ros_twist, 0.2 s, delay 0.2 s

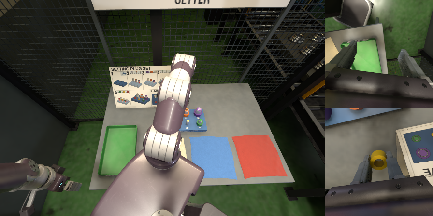R 203 -659 97, 1 -1 -100, 83 56 0, 35. L 331 96 261, 1 0 -100, 96 26 1, 94. Base. Head -57 57. Camera -21 -61 902, 29 -45 -84, -84 -54 0

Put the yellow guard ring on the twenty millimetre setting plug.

right_twist: {linear: {x: -0.073, y: 0.086, z: 0.077}, angular: {x: 0.00, y: 0.00, z: 0.00}}
right_gripper: {position: 0.025}
left_twist: {linear: {x: 0.000, y: 0.000, z: 0.000}, angular: {x: 0.00, y: 0.00, z: 0.00}}
left_gripper: {position: 0.094}
cmd_vel: {linear: {x: 0.000, y: 0.000}, angular: {z: 0.00}}
head: {pan: 0.00, tilt: 0.00}
